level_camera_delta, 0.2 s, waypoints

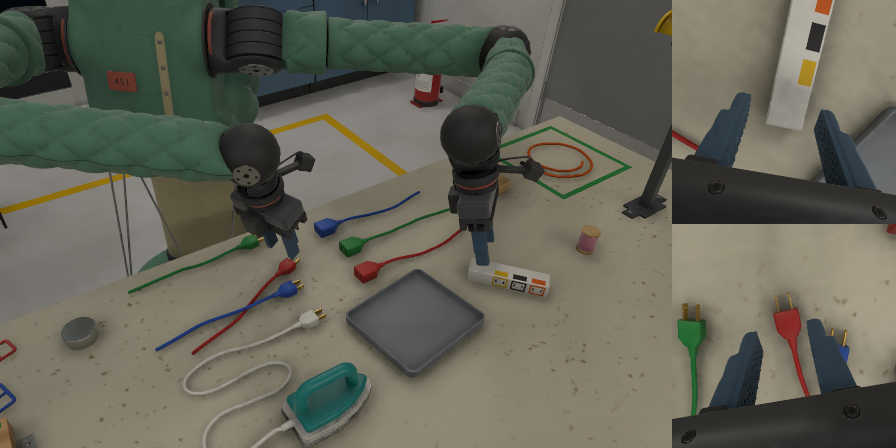R -90 601 712, 15 97 21, 81 1 -59, 37. L 249 600 706, 24 97 -8, -33 0 -94, 52. Camera 1462, 0 62 79, 100 0 0

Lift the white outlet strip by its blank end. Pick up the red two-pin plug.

R502531500499499500500 L504531493500502501500
